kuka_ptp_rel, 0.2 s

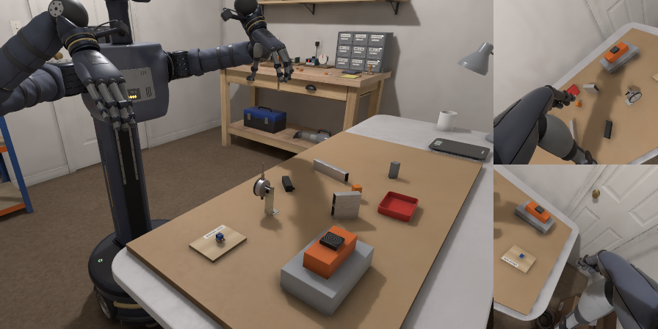R joints 86 55 -51 103 69 -98 38, 552 -295 1089, 1 0 -100, 100 0 1, 96, tips 15 -12 123, 21 106 124, 4 106 125, -13 107 122, -28 104 102. L joints 102 42 -68 99 72 -97 52, 565 187 1121, 1 0 -100, -100 0 -1, 96, tips 15 12 123, 21 -106 124, 4 -106 125, -13 -107 122, -28 -104 102. Torso joints 603. Base. Camera 1212 -589 1282, -63 66 -41, 73 69 1

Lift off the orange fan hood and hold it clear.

R: PTP_REL {A1 0.10, A2 0.23, A3 0.16, A4 0.57, A5 0.17, A6 -0.23, A7 0.30}
L: PTP_REL {A1 0.14, A2 0.28, A3 0.16, A4 0.59, A5 0.15, A6 -0.21, A7 0.28}
SET_base({forward 35.0, left -0.2, turn_left -0.74})
